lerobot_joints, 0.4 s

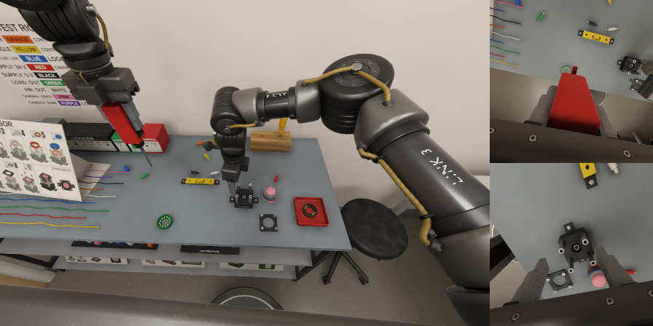R joints 98 -12 -110 79 -71 11 -82, 489 66 998, 0 0 -100, 99 -12 0, 69. L joints 145 36 -131 114 -70 37 -20, 460 311 1247, -1 0 -100, 4 -100 0, 42. Torso joints 829. Base. Camera 128 6 1521, 64 5 -76, 7 -100 0
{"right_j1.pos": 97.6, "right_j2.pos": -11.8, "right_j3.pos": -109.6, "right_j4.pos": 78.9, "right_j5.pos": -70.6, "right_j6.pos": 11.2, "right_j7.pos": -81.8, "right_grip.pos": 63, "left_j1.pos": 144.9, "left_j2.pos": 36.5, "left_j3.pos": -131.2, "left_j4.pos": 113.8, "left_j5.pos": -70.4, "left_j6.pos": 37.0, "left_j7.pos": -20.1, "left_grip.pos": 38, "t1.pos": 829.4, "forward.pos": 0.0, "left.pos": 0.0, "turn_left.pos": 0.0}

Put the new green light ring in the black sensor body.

{"right_j1.pos": 97.7, "right_j2.pos": -12.1, "right_j3.pos": -109.6, "right_j4.pos": 78.9, "right_j5.pos": -70.7, "right_j6.pos": 11.2, "right_j7.pos": -81.6, "right_grip.pos": 63, "left_j1.pos": 145.2, "left_j2.pos": 37.0, "left_j3.pos": -131.4, "left_j4.pos": 114.0, "left_j5.pos": -70.5, "left_j6.pos": 37.0, "left_j7.pos": -20.4, "left_grip.pos": 29, "t1.pos": 829.5, "forward.pos": 0.0, "left.pos": 0.0, "turn_left.pos": 4.1}
